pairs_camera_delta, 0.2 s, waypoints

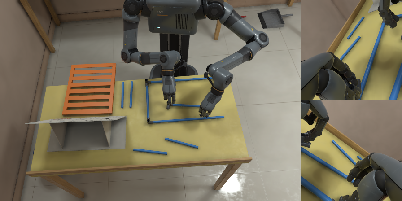R 113 -12 1370, 8 62 78, -4 78 -62, 29, tips 17 24 124, 26 70 125, 6 69 125, -13 40 67. L 286 53 1342, 8 49 87, 59 -72 36, 7, tips 17 -34 124, 25 -58 124, 6 -58 125, -14 -43 56. Base. Camera 2051, -6 -50 -86

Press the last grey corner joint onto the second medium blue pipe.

R: position x=+54 y=+5 z=+2 rotation rx=+0.5 ry=+0.3 rz=-0.2 grip=-1 thumb thumb_x=+0 thumb_y=+0 thumb_z=+0 index index_x=+0 index_y=+0 index_z=-1 middle middle_x=+0 middle_y=-1 middle_z=+0 ring ring_x=+0 ring_y=+0 ring_z=+0 | L: position x=+30 y=-11 z=+5 rotation rx=+1.4 ry=+4.6 rz=+7.9 grip=-7 thumb thumb_x=+1 thumb_y=-20 thumb_z=-7 index index_x=-1 index_y=+8 index_z=-3 middle middle_x=+0 middle_y=+11 middle_z=-6 ring ring_x=+0 ring_y=+0 ring_z=+0 | base forward=+0 left=+0 turn_left=+0.0
